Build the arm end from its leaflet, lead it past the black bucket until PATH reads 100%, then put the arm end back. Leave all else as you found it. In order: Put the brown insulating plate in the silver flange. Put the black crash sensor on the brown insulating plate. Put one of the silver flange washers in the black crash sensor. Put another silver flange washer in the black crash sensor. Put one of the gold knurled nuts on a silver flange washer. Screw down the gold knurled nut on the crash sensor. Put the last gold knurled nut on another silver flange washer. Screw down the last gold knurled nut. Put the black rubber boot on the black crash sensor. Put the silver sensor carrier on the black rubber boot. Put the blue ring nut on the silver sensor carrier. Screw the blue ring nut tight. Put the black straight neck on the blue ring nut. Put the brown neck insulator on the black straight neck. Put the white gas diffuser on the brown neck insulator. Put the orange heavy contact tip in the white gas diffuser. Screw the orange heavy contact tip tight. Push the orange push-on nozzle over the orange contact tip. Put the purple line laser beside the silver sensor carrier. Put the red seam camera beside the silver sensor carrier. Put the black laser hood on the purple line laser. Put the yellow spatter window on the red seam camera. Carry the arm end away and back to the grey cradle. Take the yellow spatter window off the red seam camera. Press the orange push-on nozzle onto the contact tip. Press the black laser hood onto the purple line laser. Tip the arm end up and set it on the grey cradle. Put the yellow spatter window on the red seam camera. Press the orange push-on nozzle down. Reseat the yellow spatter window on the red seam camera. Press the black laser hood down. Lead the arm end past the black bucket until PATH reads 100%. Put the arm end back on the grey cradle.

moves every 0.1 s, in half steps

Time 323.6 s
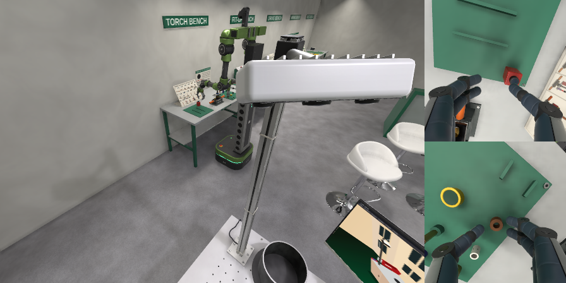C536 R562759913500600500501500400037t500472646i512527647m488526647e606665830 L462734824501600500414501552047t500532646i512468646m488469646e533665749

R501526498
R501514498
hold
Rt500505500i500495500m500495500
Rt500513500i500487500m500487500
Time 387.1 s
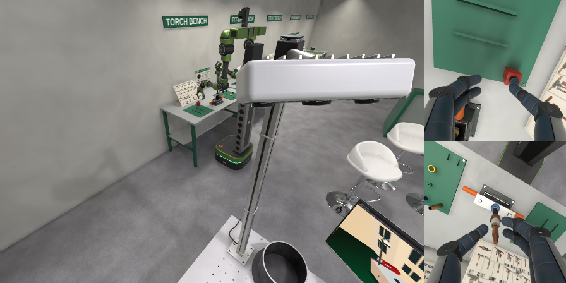C536 R521689862500600500492500400022t500480645i512519646m488519647e599665832 L462734823501600500414501552047t500532646i512468646m488469646e533665749

R501498506500358500500t500503499i500498499m500498499
R501498506501346503500t500507498i500495499m500495499
R498498506502366504500t500510496i500492497m500492497
R498496506501396506500t500499501i500500501m500499501
R498498503502436504500t500494502i500499502m500499502
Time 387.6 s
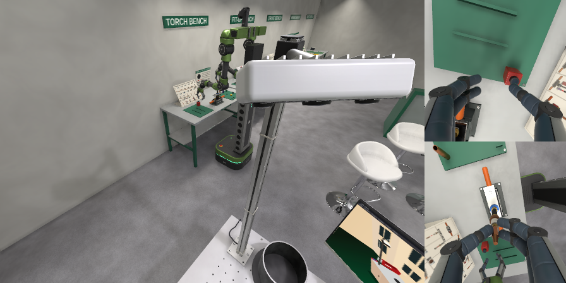C536 R521690863501600499571499430006t500488643i512511644m488512644e610665829 L463734824501600500414501552047t500532646i512468646m488469646e533665749

R498496499501474503500t500493503m500500503
R502500497502536501500i500498501m500497501
R506500495500592500500i500496500m500495500
R506500492500634500500i500495500m500494500
R503498492502650501500i500495500m500495500
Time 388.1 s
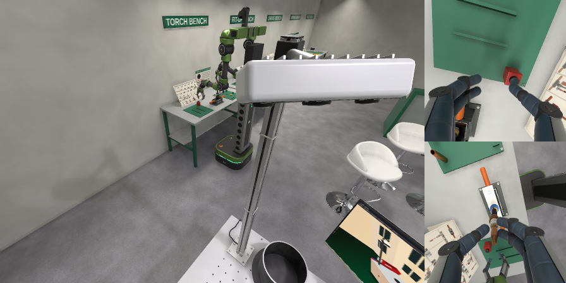C536 R522690863501600499554499416011t500481645i512510647m488510647e609665830 L462734824501600500414500552047t500532646i512468646m488469646e533665749

R500496493502634501500i500495500m500499500
R498496496504606501500t500501500i500499500m500497499
R499496497503568499500t500507498i500497498m500493497
Rt500509497i500495497m500490496
Rt500506498i500499498m500495497
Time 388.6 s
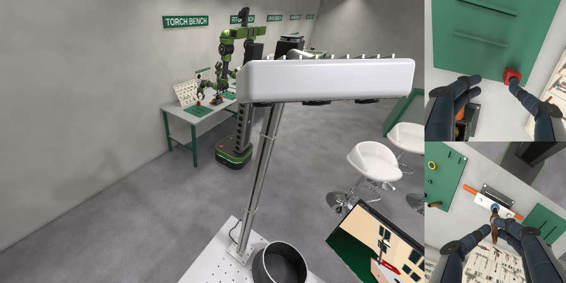C536 R521689862500600500491500400003t500486644i512505645m488508647e599665832 L462735823501600500414501552047t500532646i512468646m488469646e533665749

R504498501500496500500t500499501i500507501m500503499
R503498502500452500500t500495501i500513502m500508499
R502500504500402500500t500494502i500512502m500508500
R501500506500364500500t500496501m500507500
R500498507499348502500m500503500
